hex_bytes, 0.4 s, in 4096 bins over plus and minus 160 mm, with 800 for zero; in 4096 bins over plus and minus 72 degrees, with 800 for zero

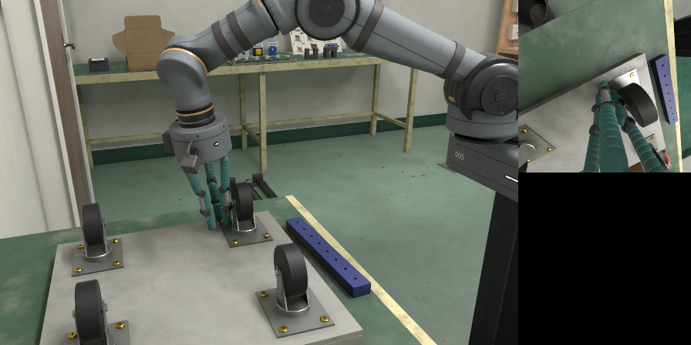R -84 388 774, 13 99 9, 79 -16 59, 19. Base. Camera 1215, -1 36 93, 100 2 0

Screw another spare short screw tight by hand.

8028038018017FB823FF2800800800
